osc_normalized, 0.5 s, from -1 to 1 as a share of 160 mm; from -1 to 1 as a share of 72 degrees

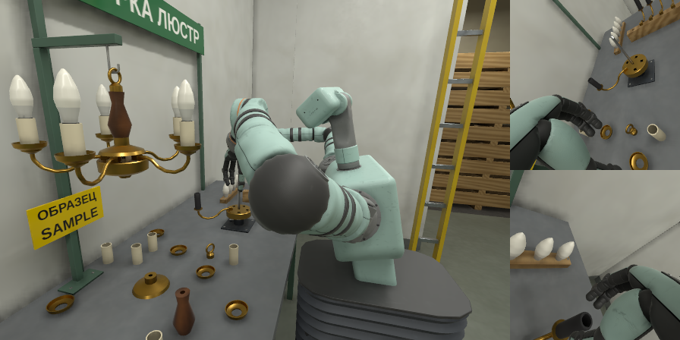R 466 -605 183, 0 1 -100, 56 -83 -1, 38, tips 13 14 105, 20 65 106, 6 65 106. L 377 163 302, 0 0 -100, -71 71 0, 46, tips 13 -10 105, 20 -69 105, 5 -69 105. Base. Camera 170 772 498, 24 -94 -24, -97 -25 2

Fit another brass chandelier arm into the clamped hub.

[-0.029, -0.137, -0.034, 0.002, 0.005, -0.082, 0.05, 0.000, 0.000, 0.000, 0.000, 0.000, 0.000, 0.000, 0.000, 0.000, 0.001, -0.002, 0.000, 0.000, 0.000, 0.000, -0.15, 0.000, 0.000, 0.000, 0.000, 0.000, 0.000, 0.000, 0.000, 0.000, 0.000, 0.000, 0.000]
